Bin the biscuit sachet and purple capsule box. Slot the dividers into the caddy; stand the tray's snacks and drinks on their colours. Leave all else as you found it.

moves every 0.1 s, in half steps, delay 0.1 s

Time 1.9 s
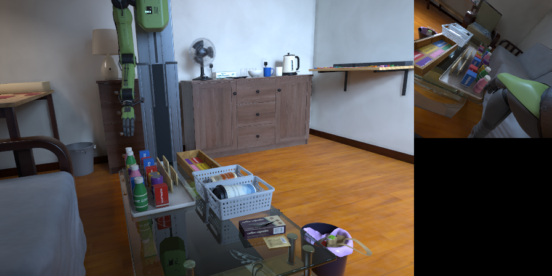C513 R394574622499600500516500401096t515488623i521606624m504606625r487607622e378478699

hold
R495494494
R486486482499500502500
R472474467498502503500
R460462453498502506500
R451452442498502506500
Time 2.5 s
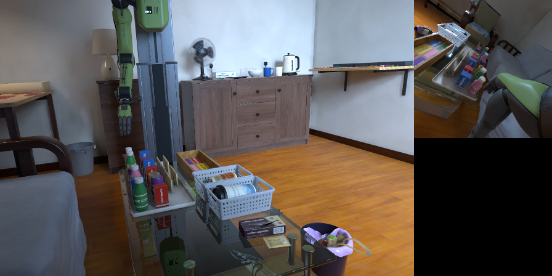C513 R388569615497600499515499401096t515488623i521606624m504606625r487607622e374478698

R446446438497504508500
R443440436499504509500
R443438436497504510500
R444438437497504510500
R443438439497504510500
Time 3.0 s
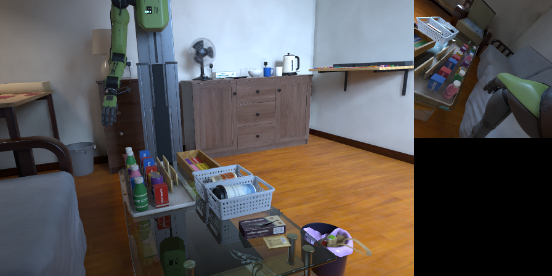C513 R374554600489599497511498401096t515488623i521606624m504606625r487607622e365477692

R444436442497506510500
R442434443497506510500
R442432443498506513500
R442432443498508513500
R441432445498508513500
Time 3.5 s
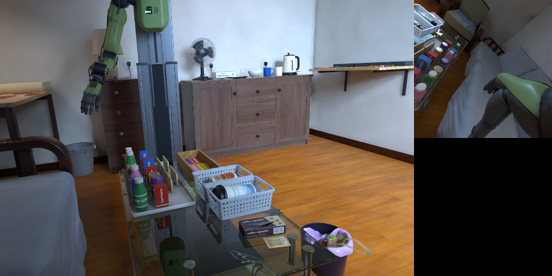C513 R357535583478597496505497400096t515488623i521606624m504606625r487607622e352474680

R442430448498508513500
R442430450498510513500
R441428452498510513500
R440428454496510512500
R440428456496512512500
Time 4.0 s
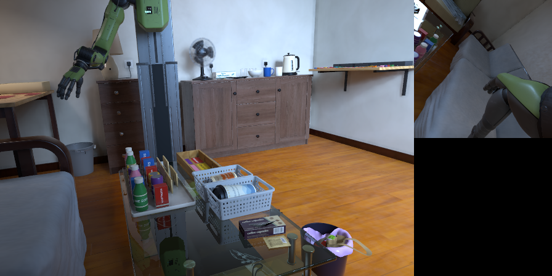C513 R340515569466594496497495400096t515488623i521606624m504606625r487607622e343469668

R441428459498512513500
R445430463498510513500
R454444471499508509500
R467460481498508506500
R483476490
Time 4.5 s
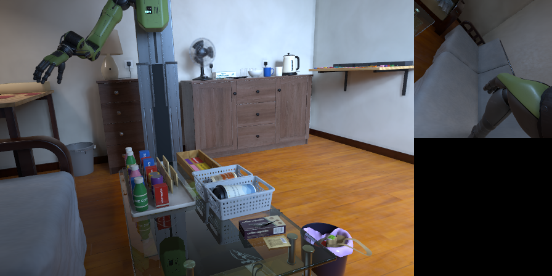C513 R327499560457590498488492401096t515488623i521606624m504606625r487607622e337463658

R492490497
hold
hold
hold
B500500502
B500500506
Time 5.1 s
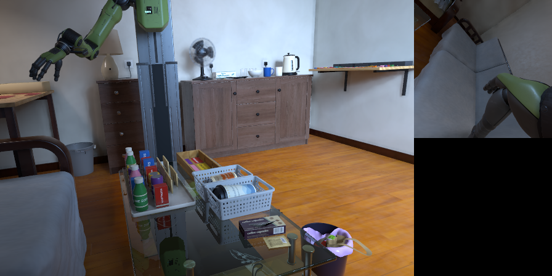C513 R326498560456590498487492401096t515488623i521606624m504606625r487607622e336463657

B500500512
B500500519
B500500525
R503500500 B500500530
B500500538
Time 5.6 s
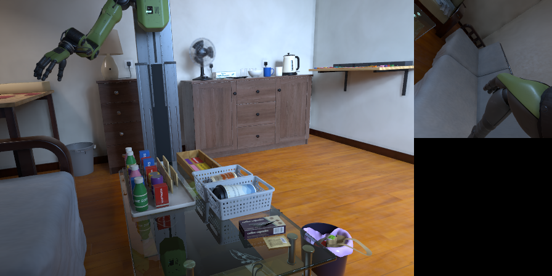C513 R335498553457590495494492400096t515488623i521606624m504606625r487607622e339463651

R517498500 B500500544
R535498503499500504500 B501500547
R544502505 B501500551
B500500555
B500500559
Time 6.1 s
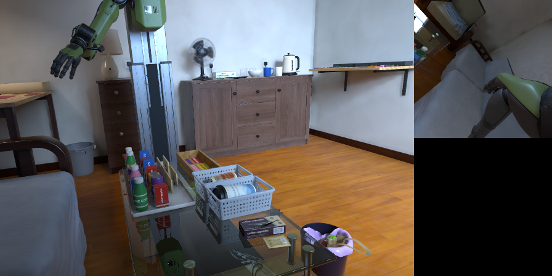C513 R360496541459590488512492401096t515488623i521606624m504606625r487607622e347462640

B500500564
B499500568
R482520487 B499500571
B500500574
B500500578
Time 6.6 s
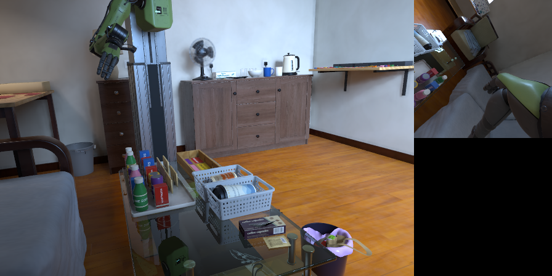C513 R405499531463590478536492407096t515488623i521606624m504606625r487607622e366463624

B500500580
B500500581
R496500499500500500500 B500500583
B500500584
B500500585
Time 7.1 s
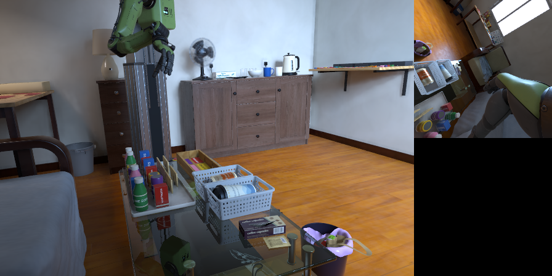C513 R464498537472590467565492425096t515488623i521606624m504606625r487607622e399463609

B500500585
B500500585
B500500584
B500500583
B500500582
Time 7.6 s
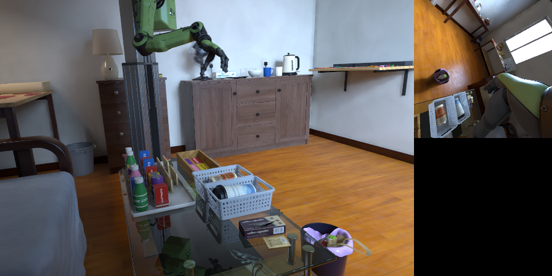C513 R511498557483590460584492447096t515488623i521606624m504606625r487607622e424463607

R502500501 B500500580
B502500580
B503500577
B502500572
B500499568
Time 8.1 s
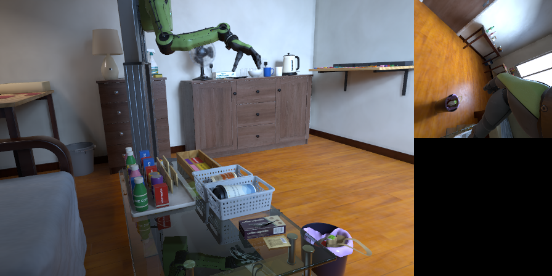C513 R551498589495590457596492473096t515488623i521606624m504606625r487607622e455463613

R481488506 B499499564
B498500559
B498500554
R510508497 B499500549
B500500545
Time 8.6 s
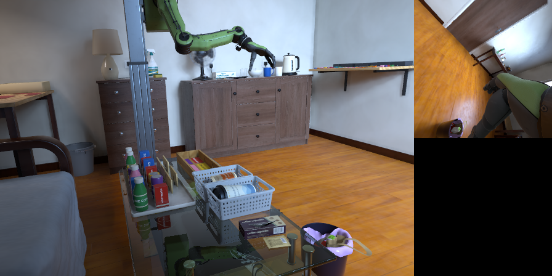C513 R572497621506590457600492496096t515488623i521606624m504606625r487607622e474463622

B500500540
B500500534
R496496499 B500500528
B500500523
B500500517
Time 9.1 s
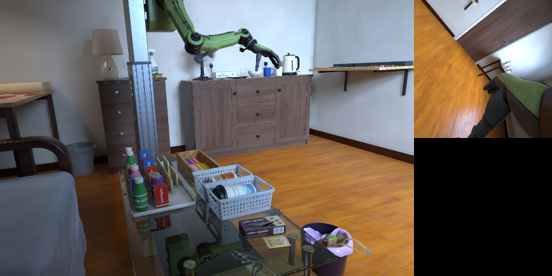C513 R582498642511590458599492509096t515488623i521606624m504606625r487607622e485463630

R498500499 B500500511
hold
hold
hold
hold
